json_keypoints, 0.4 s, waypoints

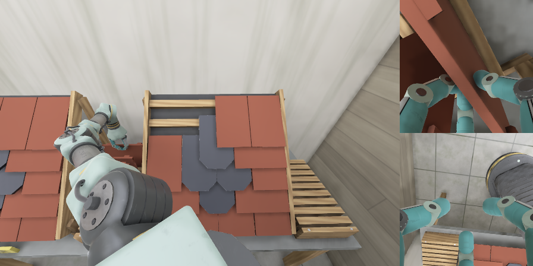R 299 -495 1284, 0 0 -100, -56 83 0, 41, tips 0 -29 147, 25 14 147, -25 14 147. L 44 823 969, 0 0 -100, 55 83 0, 5, tips 0 17 146, 4 -5 145, -6 -5 143. Base. Head 56 38. Camera 71 76 1548, 45 65 -62, 82 -57 0
{"right": {"points": [298.8, -494.5, 1403.5, 316.4, -520.0, 1283.7, 282.1, -469.4, 1283.4], "thumb": [0.0, -28.6, 146.9], "index": [24.8, 14.4, 146.9], "middle": [-24.8, 14.1, 146.7]}, "left": {"points": [44.3, 822.5, 1088.8, 50.6, 832.9, 968.8, 37.0, 812.2, 968.8], "thumb": [0.0, 16.8, 145.8], "index": [3.8, -4.9, 145.3], "middle": [-6.3, -5.2, 143.4]}, "base": [0.0, 0.0, 0.000], "head": [0.969, 0.662]}

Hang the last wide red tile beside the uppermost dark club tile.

{"right": {"points": [298.8, -495.2, 1403.1, 316.3, -520.5, 1283.2, 282.1, -470.1, 1283.0], "index": [25.2, 14.4, 147.0], "middle": [-25.5, 14.5, 146.5]}, "left": {"points": [44.6, 821.3, 1246.7, 56.5, 840.2, 1126.7, 32.0, 803.1, 1126.7], "thumb": [0.0, -10.0, 129.3], "index": [-25.1, 14.1, 117.4], "middle": [19.0, 11.6, 120.2]}, "head": [0.967, 0.662]}
